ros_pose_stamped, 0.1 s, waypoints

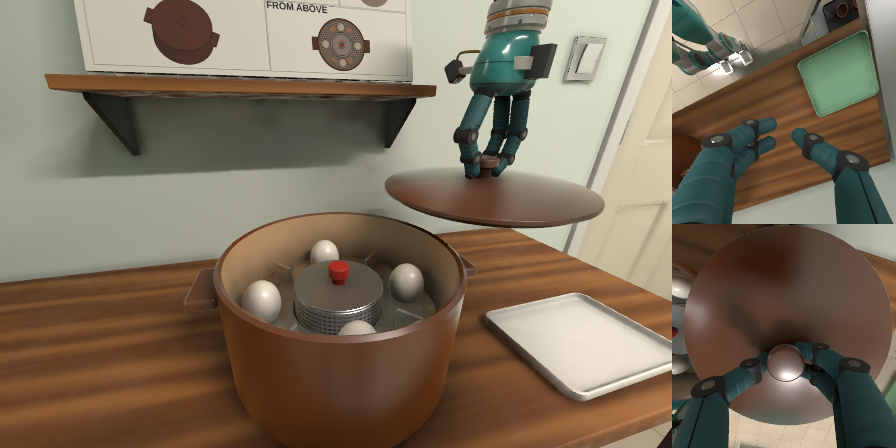R 504 -304 214, 5 -1 -100, 30 -95 2, 20, tips 0 -21 144, 12 18 145, -12 15 145. L 389 322 208, 0 -1 -100, 47 88 -1, 16, tips 0 17 146, 12 -16 147, -12 -16 146. Base. Head -14 22. Camera 198 -23 275, 90 -23 -37, -24 -97 0
right_pose: {position: {x: 0.5037, y: -0.3039, z: 0.2136}, orientation: {x: 0.988, y: 0.153, z: 0.023, w: 0.008}}
right_gripper: {position: 0.0201}
right_thumb: {thumb_x: 0.0000, thumb_y: -0.0206, thumb_z: 0.1440}
right_index: {index_x: 0.0115, index_y: 0.0176, index_z: 0.1454}
right_middle: {middle_x: -0.0115, middle_y: 0.0155, middle_z: 0.1449}
left_pose: {position: {x: 0.3894, y: 0.3221, z: 0.2076}, orientation: {x: 0.241, y: 0.971, z: -0.004, w: 0.002}}
left_gripper: {position: 0.0157}
left_thumb: {thumb_x: 0.0000, thumb_y: 0.0170, thumb_z: 0.1455}
left_index: {index_x: 0.0115, index_y: -0.0158, index_z: 0.1466}
left_middle: {middle_x: -0.0115, middle_y: -0.0158, middle_z: 0.1464}
base: {forward: 0.0000, left: 0.0000, turn_left: 0.000}
head: {pan: -0.246, tilt: 0.383}

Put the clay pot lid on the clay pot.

right_pose: {position: {x: 0.4803, y: -0.2161, z: 0.2211}, orientation: {x: 0.976, y: 0.218, z: 0.009, w: 0.000}}
right_gripper: {position: 0.0052}
right_thumb: {thumb_x: 0.0000, thumb_y: 0.0086, thumb_z: 0.1291}
right_index: {index_x: 0.0115, index_y: -0.0066, index_z: 0.1349}
right_middle: {middle_x: -0.0115, middle_y: -0.0062, middle_z: 0.1350}
left_pose: {position: {x: 0.3893, y: 0.3224, z: 0.2078}, orientation: {x: 0.241, y: 0.971, z: -0.004, w: 0.002}}
left_thumb: {thumb_x: 0.0000, thumb_y: 0.0166, thumb_z: 0.1458}
left_index: {index_x: 0.0115, index_y: -0.0151, index_z: 0.1457}
left_middle: {middle_x: -0.0115, middle_y: -0.0154, middle_z: 0.1464}
base: {forward: -0.0004, left: 0.0001, turn_left: 0.000}
head: {pan: -0.244, tilt: 0.383}
